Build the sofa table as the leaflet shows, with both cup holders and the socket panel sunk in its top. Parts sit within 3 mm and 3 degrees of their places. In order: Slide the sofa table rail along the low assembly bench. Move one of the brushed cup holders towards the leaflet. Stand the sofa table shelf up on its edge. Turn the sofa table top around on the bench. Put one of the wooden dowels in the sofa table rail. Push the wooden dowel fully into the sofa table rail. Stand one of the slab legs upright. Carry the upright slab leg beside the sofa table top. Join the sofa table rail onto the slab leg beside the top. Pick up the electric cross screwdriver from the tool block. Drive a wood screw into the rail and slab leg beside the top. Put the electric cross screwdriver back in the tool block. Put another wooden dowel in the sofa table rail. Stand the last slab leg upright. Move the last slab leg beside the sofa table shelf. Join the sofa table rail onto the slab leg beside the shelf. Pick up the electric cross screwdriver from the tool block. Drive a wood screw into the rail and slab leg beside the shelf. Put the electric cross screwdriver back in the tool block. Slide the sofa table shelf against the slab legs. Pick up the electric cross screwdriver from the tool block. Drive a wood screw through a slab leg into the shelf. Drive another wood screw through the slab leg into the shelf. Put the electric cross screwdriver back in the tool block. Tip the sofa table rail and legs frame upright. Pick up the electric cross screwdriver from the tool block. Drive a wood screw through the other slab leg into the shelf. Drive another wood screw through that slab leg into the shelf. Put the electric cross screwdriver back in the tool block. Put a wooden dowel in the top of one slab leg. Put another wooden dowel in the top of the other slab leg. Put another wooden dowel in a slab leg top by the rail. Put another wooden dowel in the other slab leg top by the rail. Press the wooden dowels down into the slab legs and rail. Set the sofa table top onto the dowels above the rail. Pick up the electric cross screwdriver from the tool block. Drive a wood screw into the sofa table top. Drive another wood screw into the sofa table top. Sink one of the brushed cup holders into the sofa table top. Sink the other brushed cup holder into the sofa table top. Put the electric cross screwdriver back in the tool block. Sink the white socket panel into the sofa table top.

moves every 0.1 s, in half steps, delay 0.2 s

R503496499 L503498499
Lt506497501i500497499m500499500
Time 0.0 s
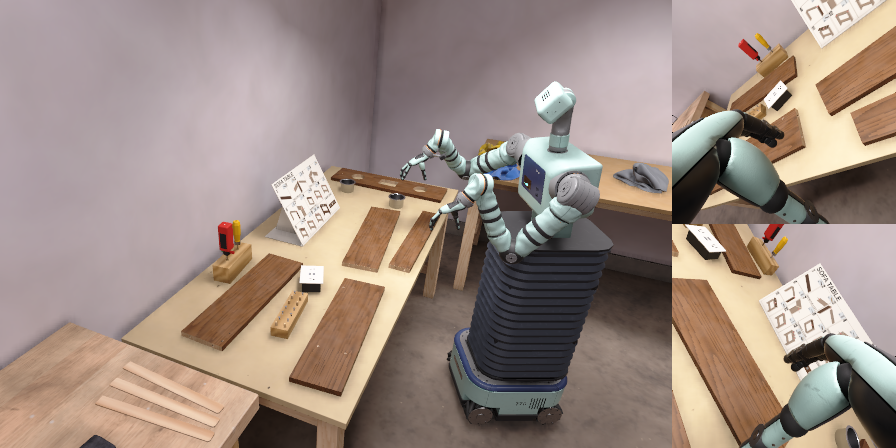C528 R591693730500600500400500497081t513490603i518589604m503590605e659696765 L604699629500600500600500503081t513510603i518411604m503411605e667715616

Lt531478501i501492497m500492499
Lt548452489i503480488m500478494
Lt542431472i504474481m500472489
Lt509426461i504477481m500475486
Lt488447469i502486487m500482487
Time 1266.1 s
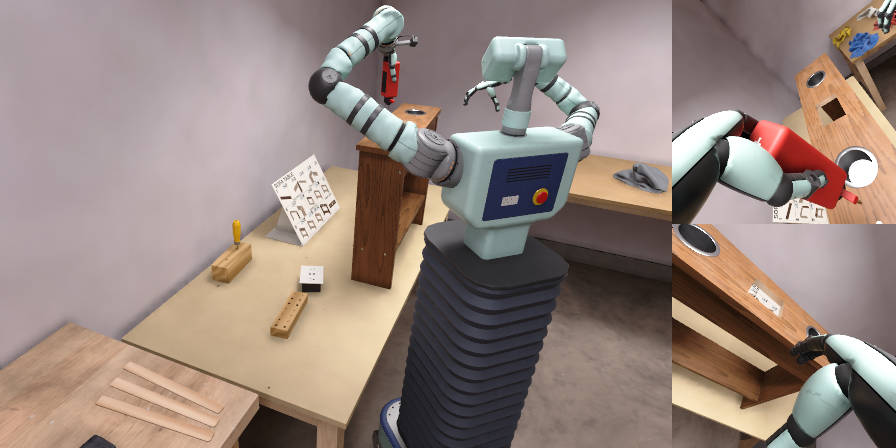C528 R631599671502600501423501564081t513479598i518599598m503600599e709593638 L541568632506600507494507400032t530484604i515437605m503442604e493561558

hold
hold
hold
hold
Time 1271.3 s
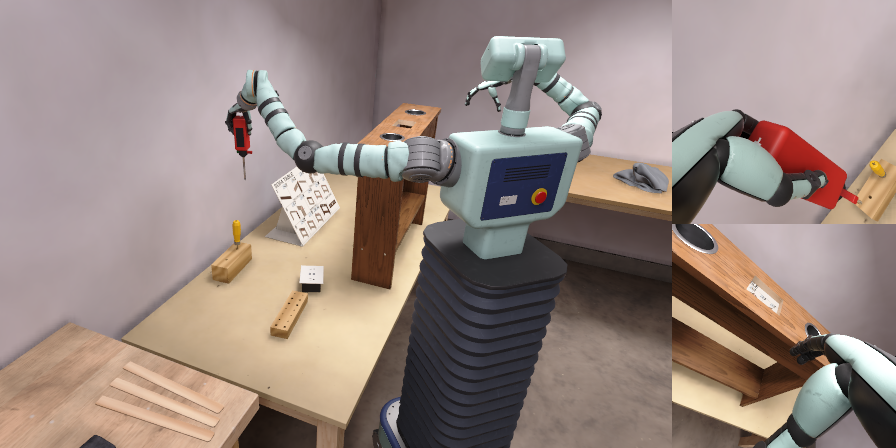C528 R632599671503600501423501564081t513479598i518599598m503600599e709593637 L423614623500600506583504444032t530484604i515437605m503442604e484609559

hold
hold
hold
hold
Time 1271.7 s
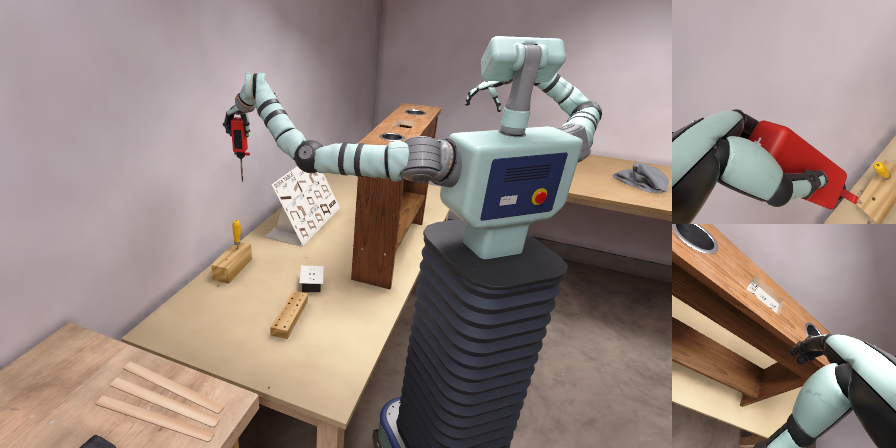C528 R632599671503600501423501564081t513479598i518599598m503600599e709593637 L421616623499600507584505446032t530484604i515437605m503442604e484610560

L506494500
L508492502
L508492501
hold
hold
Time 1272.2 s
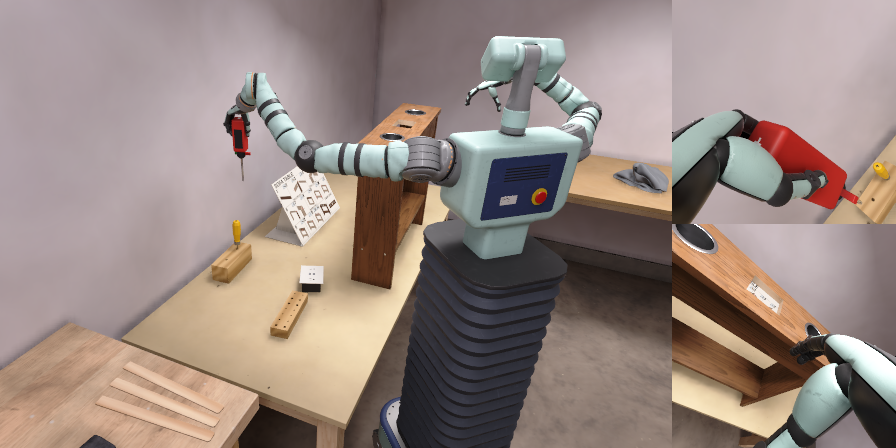C528 R632599671503600501423501564081t513479598i518599598m503600599e709593637 L422616624499600507584505446032t530484604i515437605m503442604e484610560

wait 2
R503504499e503500499 L504500499e501506504
R503514499e506500494 L504510499e502516507
R505522497e506510494 L503520497e502526507
R505526497e506518496 L503524497e501530504
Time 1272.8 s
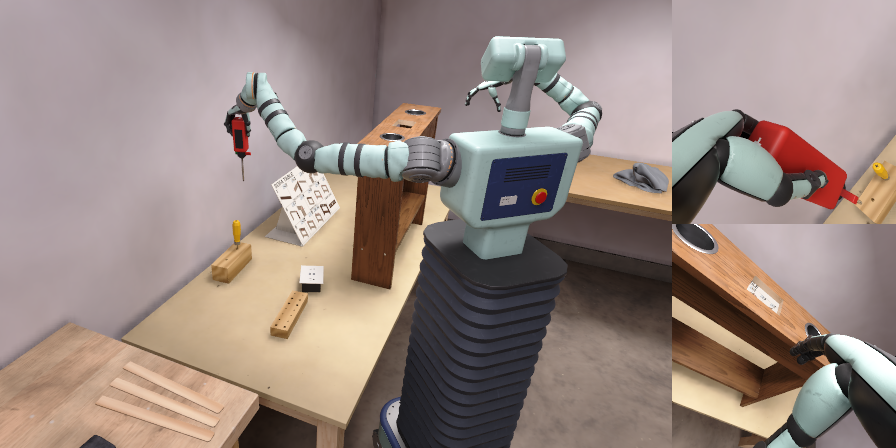C528 R632599671503600501423501564081t513479598i518599598m503600599e710593636 L422616624499600507584505446032t530484604i515437605m503442604e484610560

R505538497e506526496 L505534497e499538504
R504544499e506530496 L504538499e499544504
R504544499e503534499 L503540499e499546504
R503540499e502536501 L503536497e498544506
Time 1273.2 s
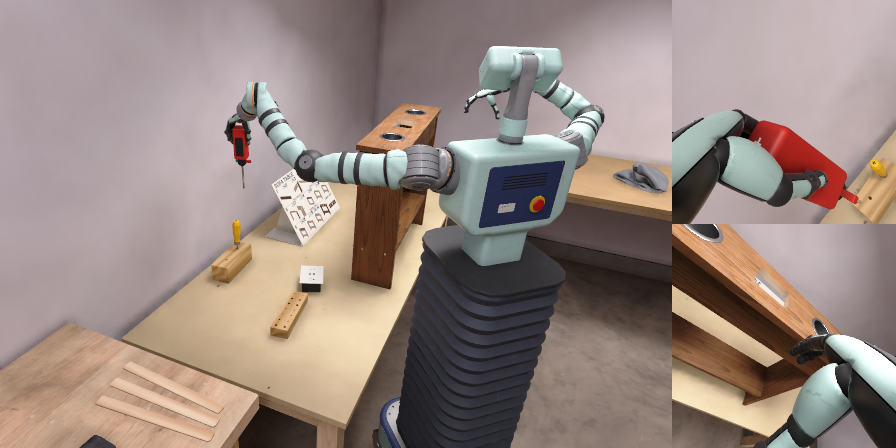C528 R632607671503600501424501564081t513479598i518599598m503600599e712597635 L422624624499600507584505446032t530484604i515437605m503442604e484618560

R503536499e501532503 L505532497e498540506
R505530497e501530503 L505528497e497536503
R505532497e499532502 L503528497e496536505
R503538497e499536504 L503534497e498542508
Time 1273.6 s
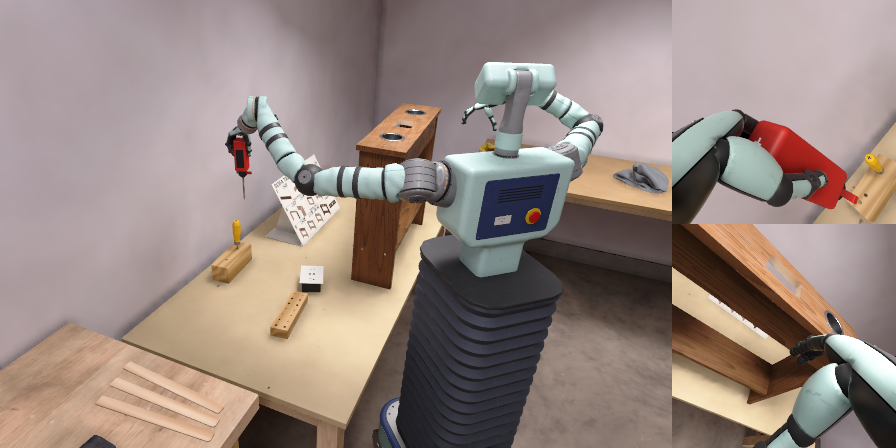C528 R632617671503600501423501564081t513479598i518599598m503600599e713604635 L422634625499600507584504446032t530484604i515437605m503442604e484629561

R503536499e499534504 L504532499e498540506
R503530499e499530504 L504528499e496534505
R504530499498500499500e499530504 L503528499e496534505
R505534497e501532504 L503530497e496536505
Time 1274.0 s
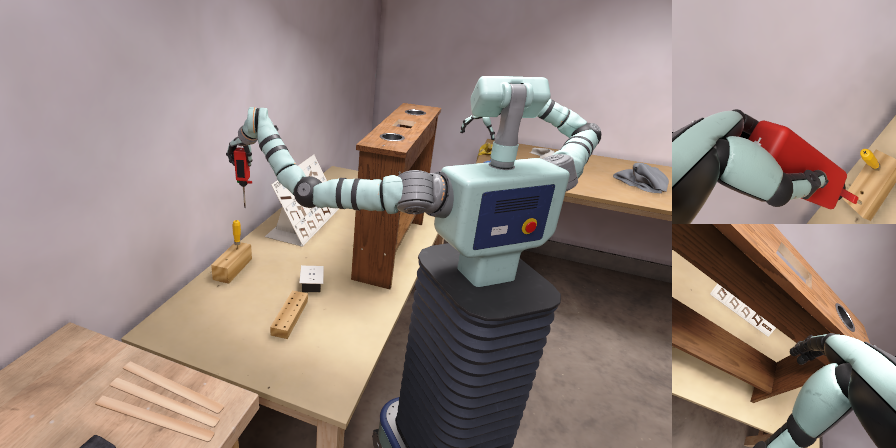C528 R632625671503600501423501564081t513479598i518599598m503600599e713612635 L422642624499600507584505446032t530484604i515437605m503442604e483638561

R503532497e501532504 L505528497e496534505
R503528499e501528504 L505524497e494532504
R504530499e501532504 L503526497498500499500e496534507
R504534499e500536506 L503530499e496538507
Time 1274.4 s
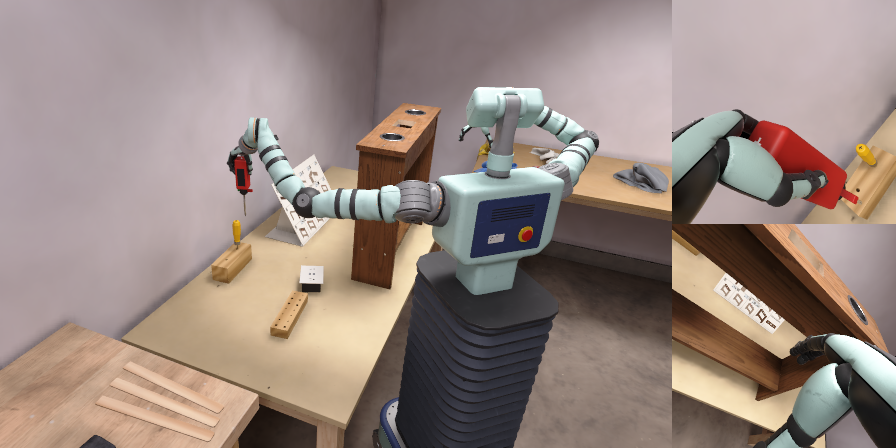C528 R632634671503600501423502564081t513479598i518599598m503600599e714618635 L422651625499600507584504446032t530484604i515437605m503442604e482647561

R503538499e500538506 L504534499e494542504
R503538499e500538506 L503534499e495544503
R503536499e500538506 L503534499e494544504
R503538497e500540506 L503534497e495546503
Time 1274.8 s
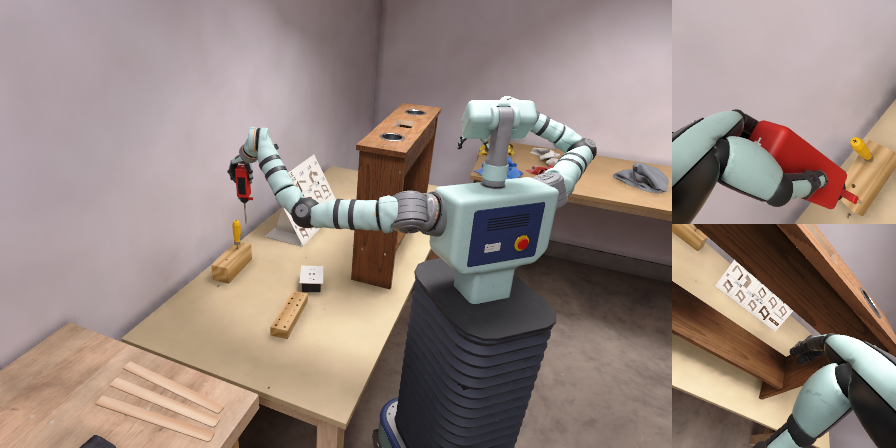C528 R632642671503600501423502564081t513479598i518599598m503600599e714626636 L422659625499600506584504446032t530484604i515437605m503442604e481656561

R505538497e502540507 L503534497e493544502
R504540499e502540507 L505538497e493546502
R503538499e499540508 L505536497e493546502
R503538497e499540508 L503532499e492544504
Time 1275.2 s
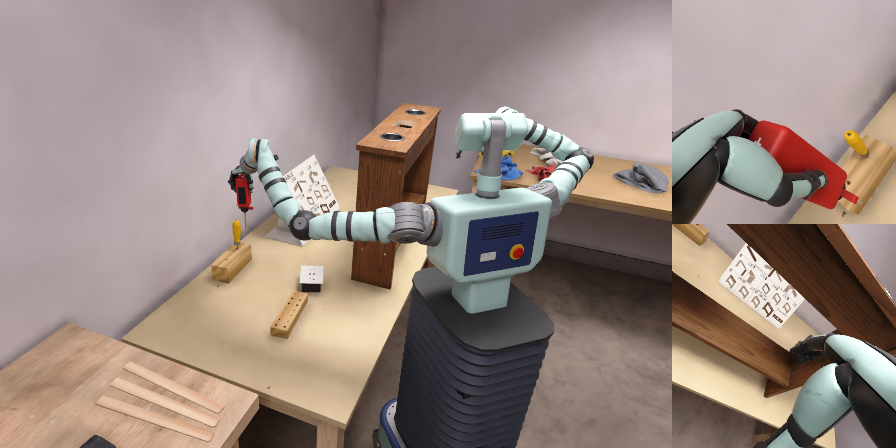C528 R632651671503600501424502564081t513479598i518599598m503600599e715634637 L422668625499600506584504446032t530484604i515437605m503442604e479666561

R503540497e501542509 L503534499e492544504
R503538497e501542509 L503534497e492544499
R503538497e499542508 L503534497e490542497
R503534497e499542508 L503530497e490540497
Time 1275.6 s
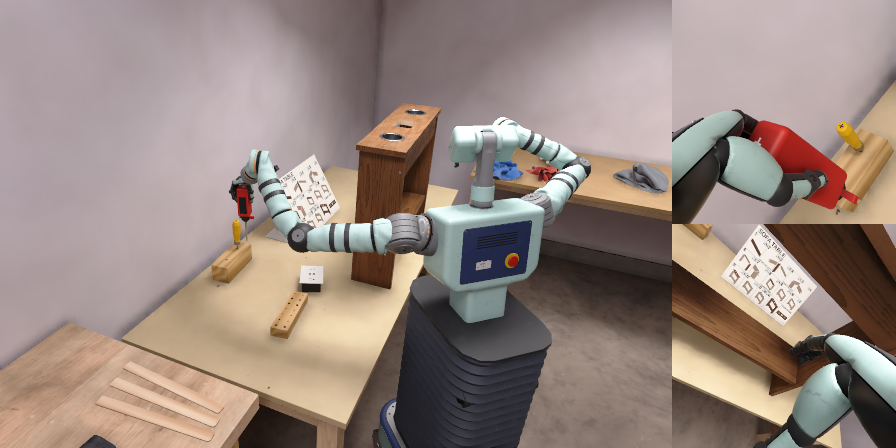C528 R632660671503600501423502564081t513479598i518599598m503600599e716643638 L422677625499600506584504446032t530484604i515437605m503442604e478677561

R503528497e498542512 L504524495e490536499
R505520497e497534510 L506516496502500501500e492526498
R505510497502500501500e498520506 L503506497e494510494
R504502493 L504496495e497498495
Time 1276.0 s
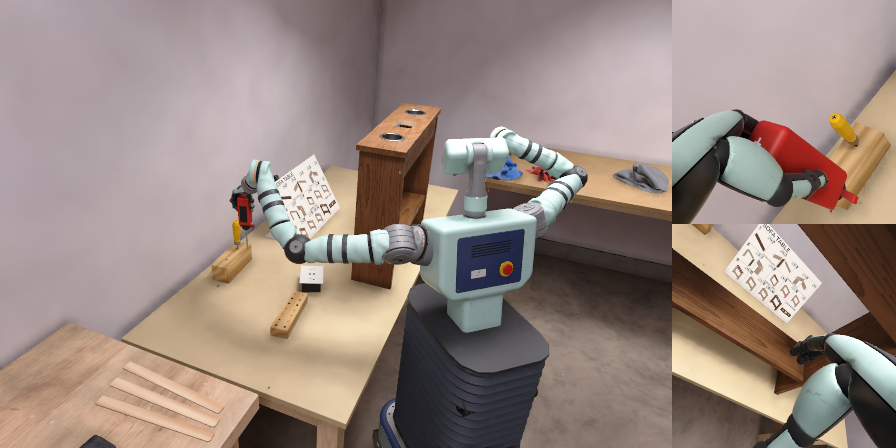C528 R632668671503600501423502564081t513479598i518599598m503600599e716652640 L422686625499600506584504446032t530484604i515437605m503442604e475686560

Le500498500
hold
hold
hold
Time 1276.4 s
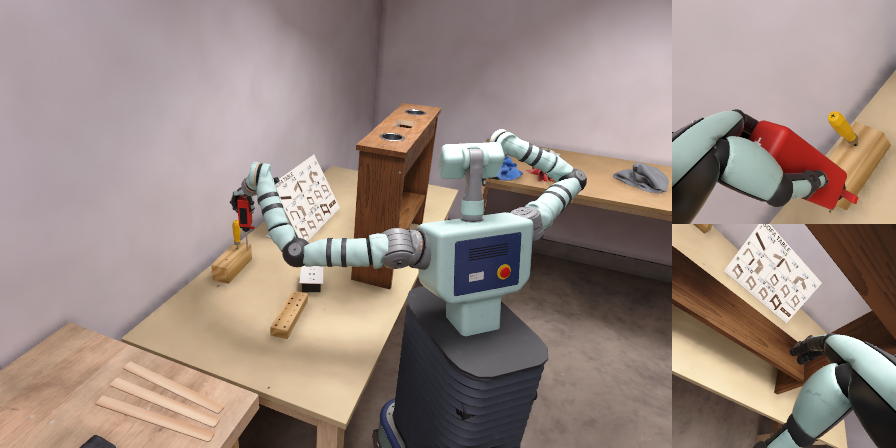C528 R632669670503600502424501564081t513479598i518599598m503600599e716654639 L422686624499600507584505446032t530484604i515437605m503442604e475687558

L495500503
R504498499 L486502506
L474504510
L463510516
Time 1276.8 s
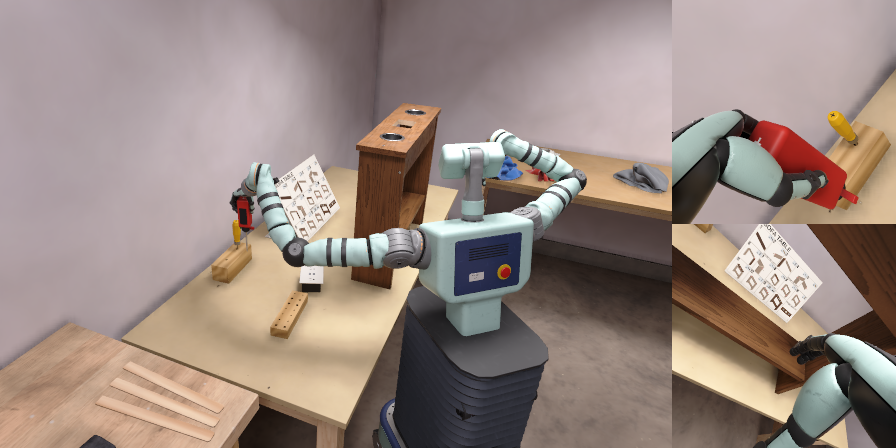C528 R632670671503600502423501564081t513479598i518599598m503600599e716654640 L421687625499600507584504446032t530484604i515437605m503442604e475687558

L454514519
L451514522502500501500
L458514520
L466516514
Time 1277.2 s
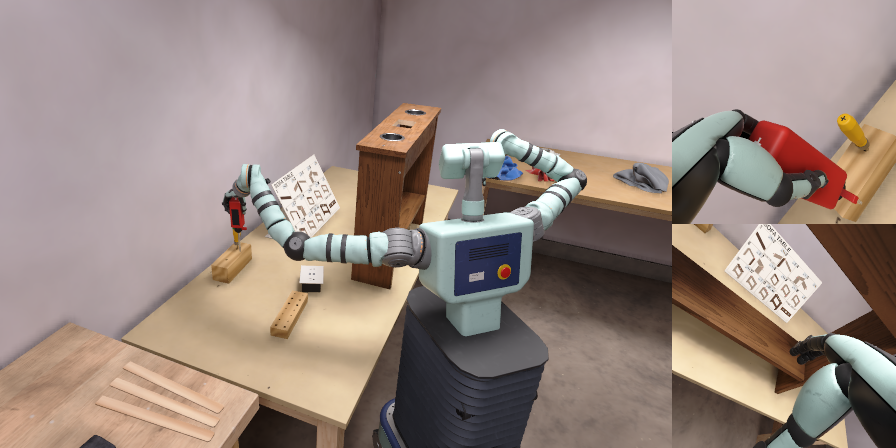C528 R633670671503600502423501564081t513479598i518599598m503600599e716654639 L413690628500600506584504446032t530484604i515437605m503442604e475684565

L474516510
L480516508
L486518506
L488516505
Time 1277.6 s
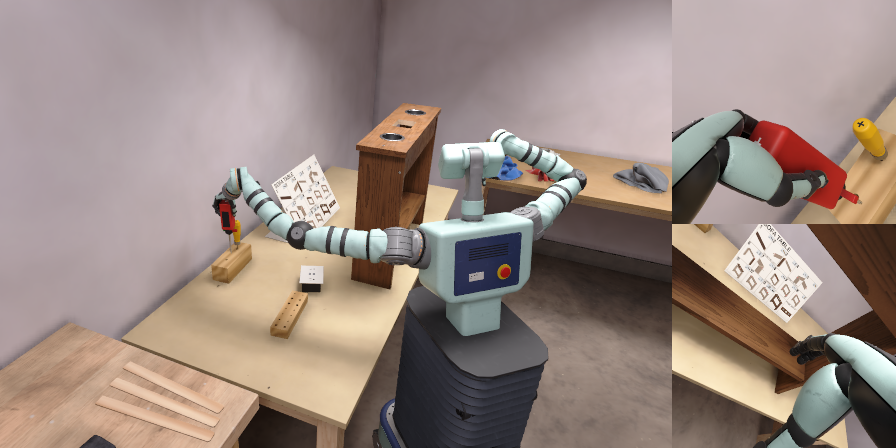C528 R633670671503600502423501564081t513479598i518599598m503600599e716654639 L404695632500600507584504446032t530484604i515437605m503442604e476680574

L492508504
L497502501
L503498499
hold
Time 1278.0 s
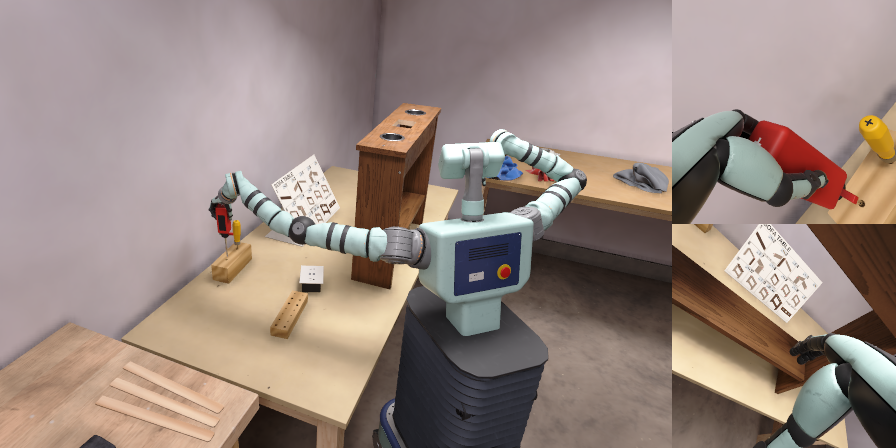C528 R633670671503600502423501564081t513479598i518599598m503600599e716654639 L400699634500600507584504446032t530484604i515437605m503442604e478678578

hold
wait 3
L503494497
hold
hold
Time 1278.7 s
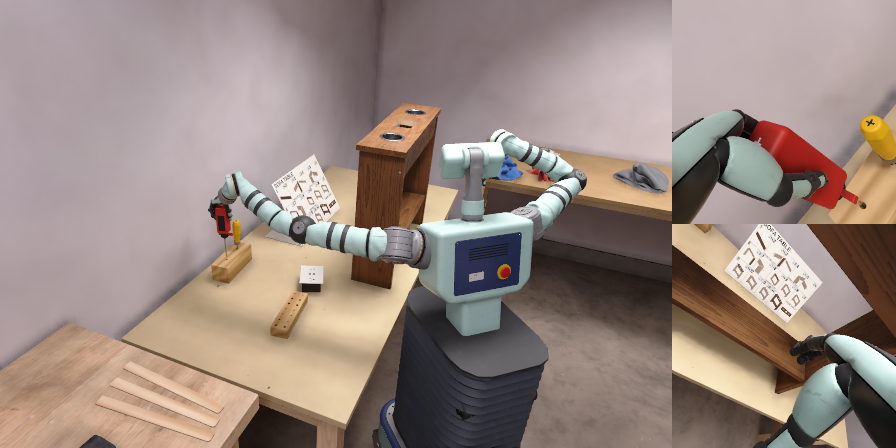C528 R633670671503600502423501564081t513479598i518599598m503600599e716654639 L400700634499600507584504446032t530484604i515437605m503442604e478678578

hold
L508496496
L508500496
L506504496
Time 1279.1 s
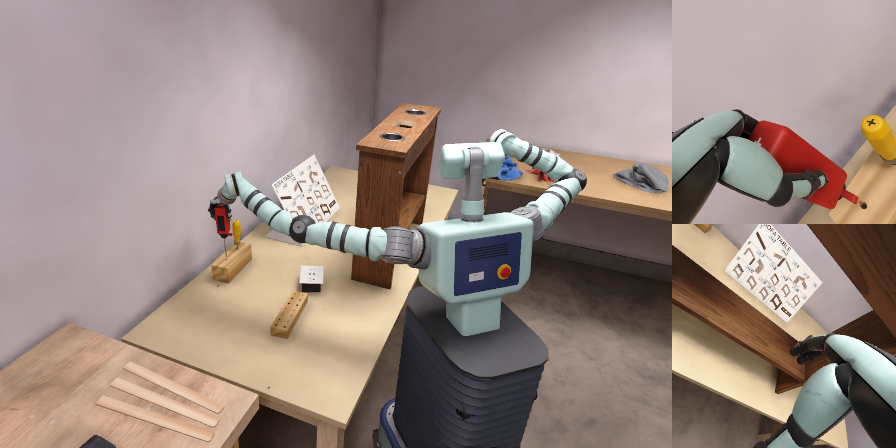C528 R633670671503600502423501564081t513479598i518599598m503600599e716654639 L399700634499600507584504446032t530484604i515437605m503442604e478677578

L505506497499500502500
L505510497t495475493i502514497m500506498
L507514498
L505520497
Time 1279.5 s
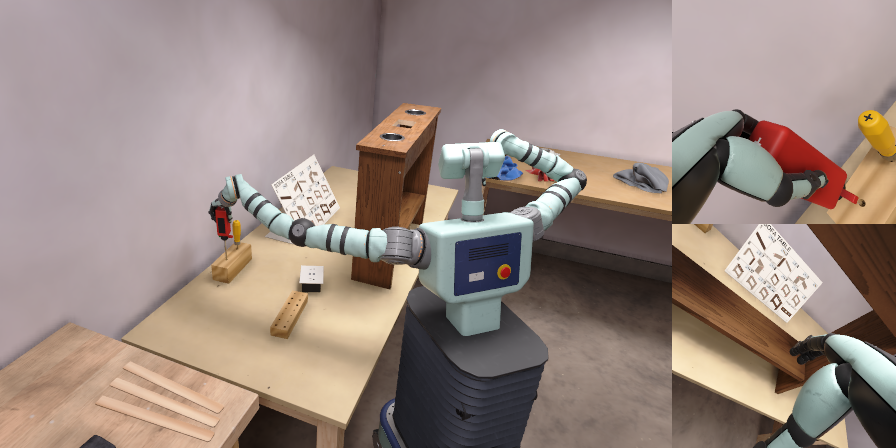C528 R633670671503600502423501564081t513479598i518599598m503600599e716654639 L400702633498600506584505446032t530484604i515437605m503442604e477680577

L505526497
L505534497
L505540497
L503536497
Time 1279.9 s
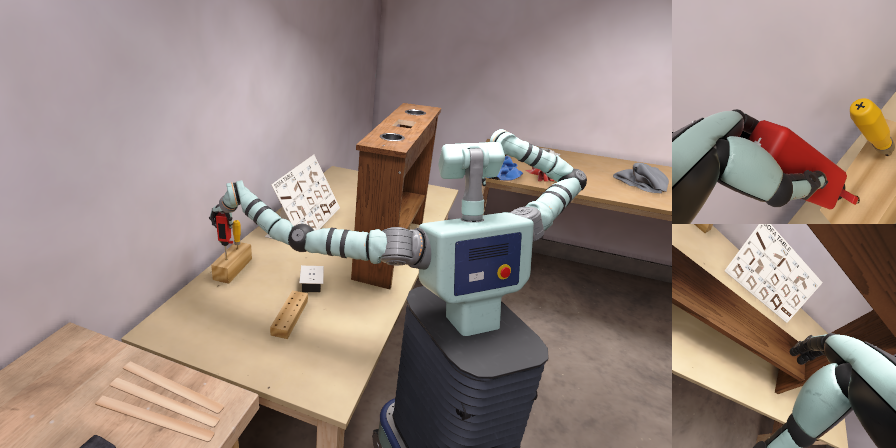C528 R633670671503600502423501564081t513479598i518599598m503600599e716654639 L400709633498600506584505446032t530484604i515436605m502442604e477684575

L503526497
L505516497
L505506497
L505498497
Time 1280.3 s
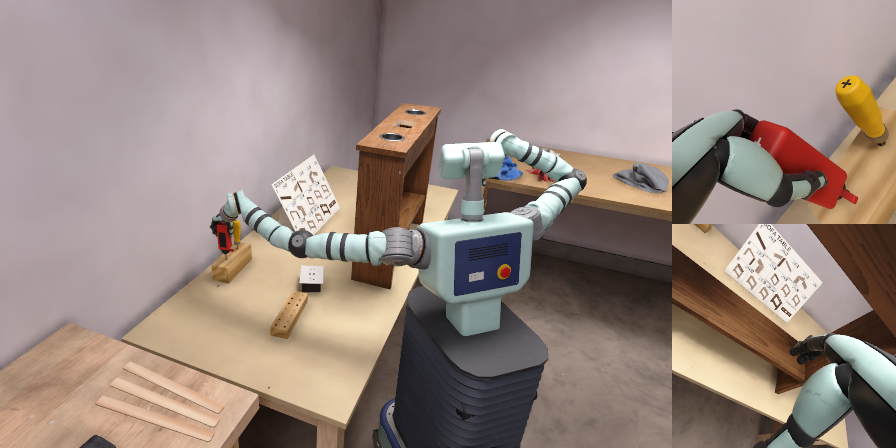C528 R632670671503600502423501564081t513479598i518599598m503600599e716654639 L400717633499600507584505446032t530484604i515436605m502442604e477689574

hold
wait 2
L505496497t498487498i501507499m500503499
Lt500499500i500501500m500501500
Lt500501500i500499500m500499500
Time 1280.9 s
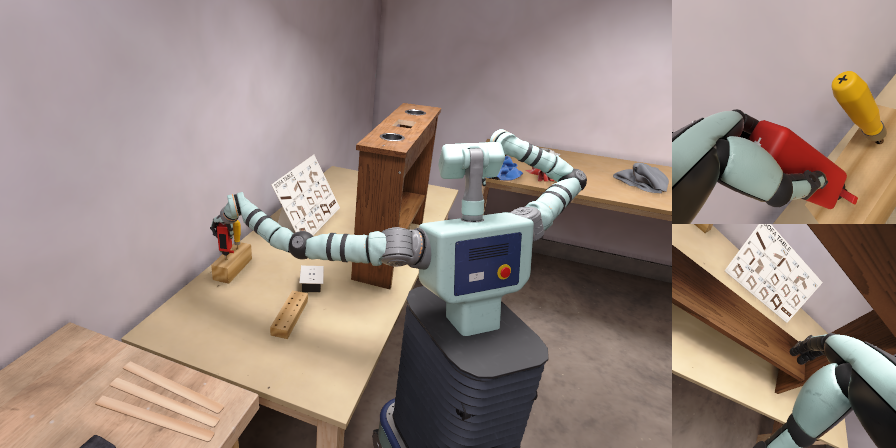C528 R633670671503600502423501564081t513479598i518599598m503600599e716654639 L400718633498600507584505446032t530484604i515436605m502442604e478690574

L503496499t500501500i500499500m500498500
Lt500501500i500498500m500498500
Lt500502500i500498500m500497500
Lt494509500i501491500m500490500
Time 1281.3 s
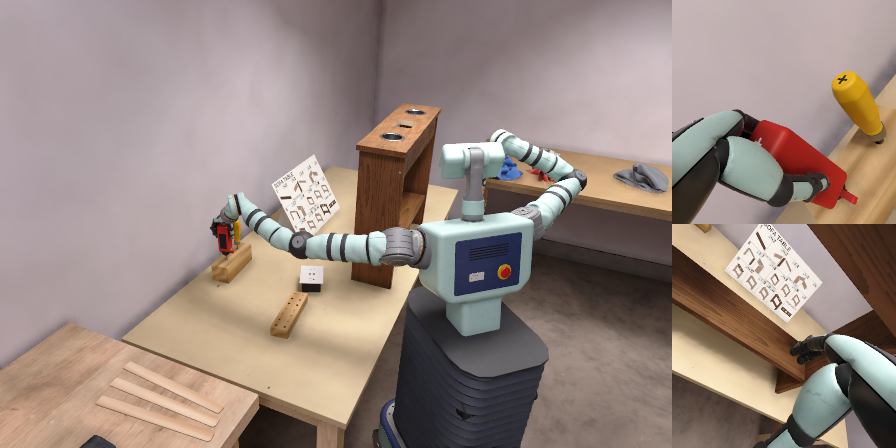C528 R633670671503600502423501564081t513479598i518599598m503600599e716654639 L400718633498600507584505446036t530486604i515434605m502440604e478690574

Lt491516500i502484500m501485501
Lt486516500i502483500m501483501
Lt489509500i501491500m501488500
Lt492503500i501499500
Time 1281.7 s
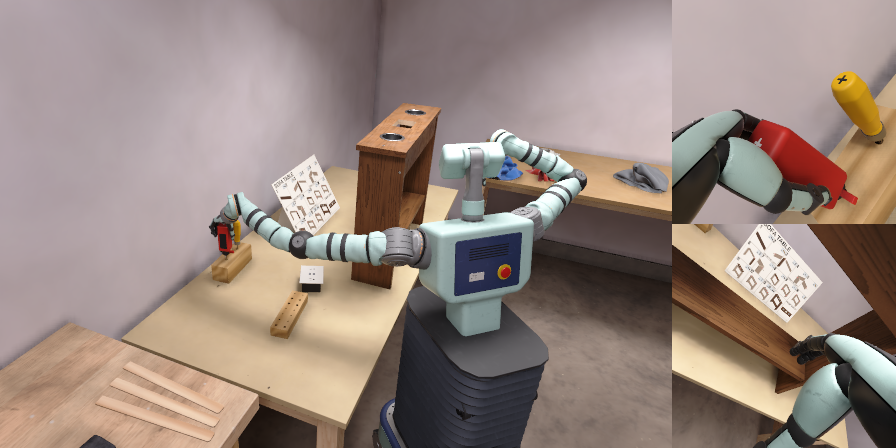C528 R633670671503600502423501564081t513479598i518599598m503600599e716654640 L400718633498600507584505446060t524497604i517421605m503428605e478689574

Li500503500
Lm500499500
Lt499500500i500501500
hold
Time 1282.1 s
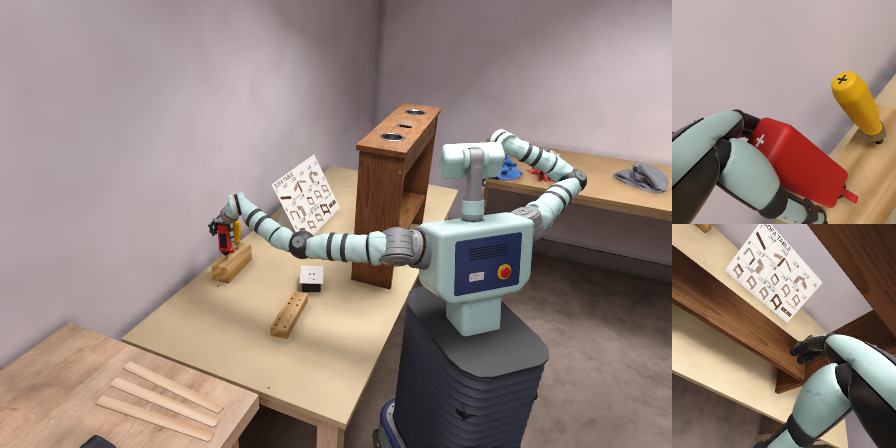C528 R633670671503600502423501564081t513479598i518599598m503600599e716654640 L400718633498600507584505446072t514503604i518418605m503419605e478689574

hold
L503488497
L503480497
L505468497
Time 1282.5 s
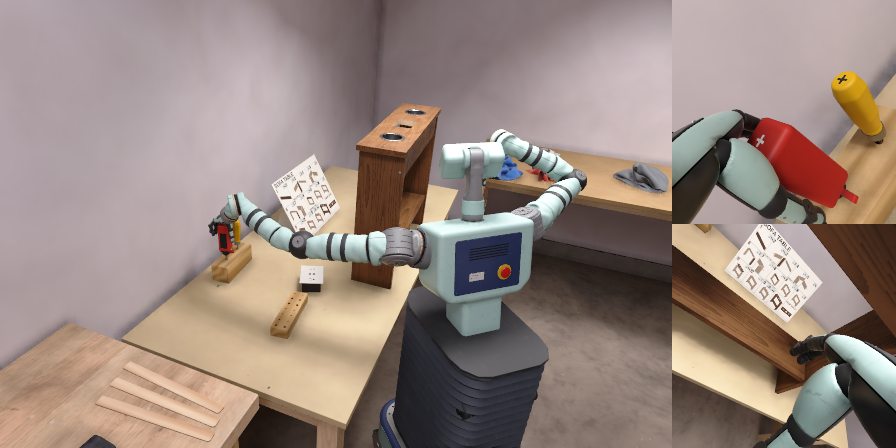C528 R633670671503600502423501564081t513479598i518599598m503600599e716654640 L400718633499600506584505446072t513503604i518418605m503418605e478689574

L505456497
L509448497
L514446494
L523448488
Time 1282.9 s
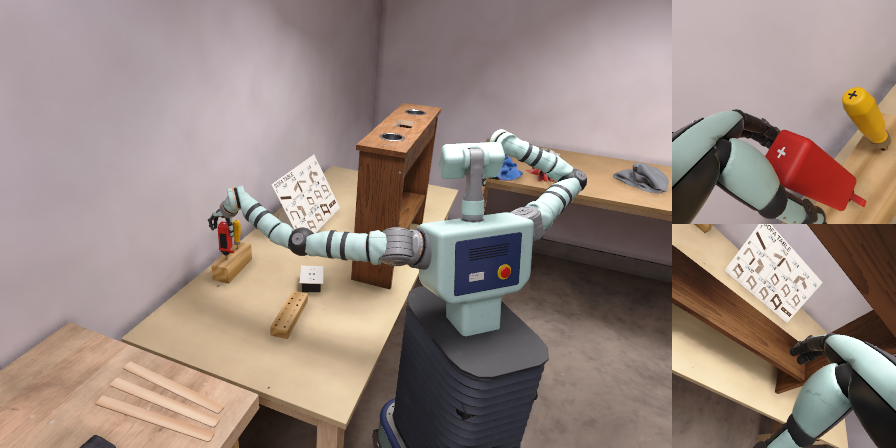C528 R633670671503600502423501564081t513479598i518599598m503600599e716654639 L400711633498600507584505446072t513503604i518418605m503418605e477687574

L530456486
L527468488
L523480488
L515488492
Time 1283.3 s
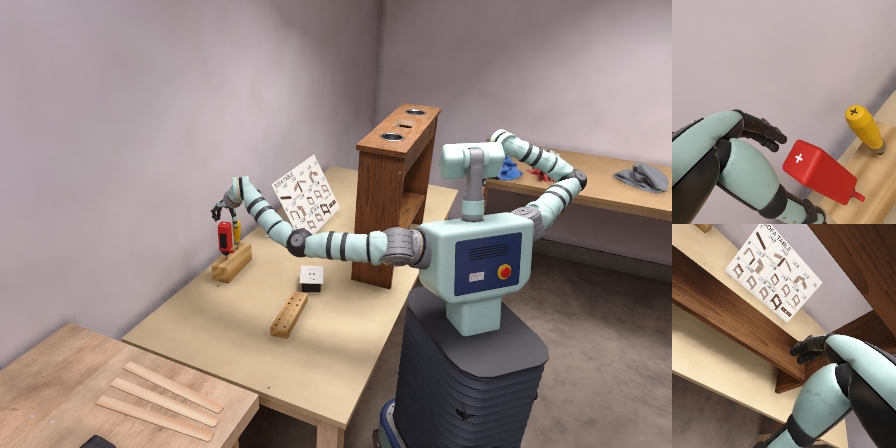C528 R633670671503600502423501564081t513479598i518599598m503600599e716654639 L405701631498600507584505446072t513503604i518418605m503418605e476686570

L507494498
hold
hold
hold
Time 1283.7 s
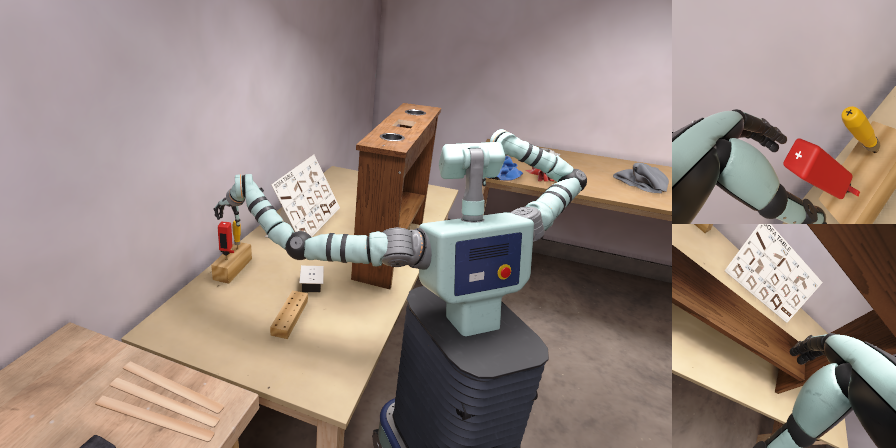C528 R633670671503600502423501564081t513479598i518599598m503600599e716654640 L407699630498600507584505446072t513503604i518418605m503418605e476687568

hold
hold
L501496498
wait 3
L513494494
